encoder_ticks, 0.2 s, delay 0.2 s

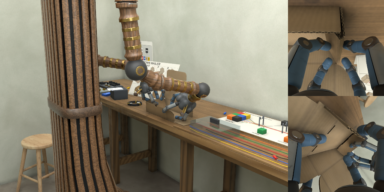R joints 44 0 -37 76 53 -90 -104, 493 -64 51, -5 81 -58, 3 59 81, 66, tips 0 -44 177, 75 3 179, 0 42 179, -97 -4 179. L joints -79 -28 34 107 -11 -63 12, 504 148 67, 53 3 -85, -63 68 -38, 45, tips 0 35 179, 30 1 176, -3 -29 176, -35 0 179. Torso joints 628. Base. Camera -650 -1582 594, 51 83 -23, 85 -52 -1
2550,2047,1625,2911,2649,1023,865,66,0,-44,177,75,3,179,0,42,179,-97,-4,179,1155,1724,2431,3267,1920,1326,2184,45,0,35,179,30,1,176,-3,-29,176,-35,0,179,628,0,0,2048

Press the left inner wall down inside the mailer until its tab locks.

2547,2057,1621,2886,2667,1034,853,92,0,-70,182,70,3,178,0,42,179,-96,-4,180,1209,1703,2327,3246,1678,1429,2348,45,0,35,179,29,2,175,-3,-29,176,-35,0,179,627,0,0,2048
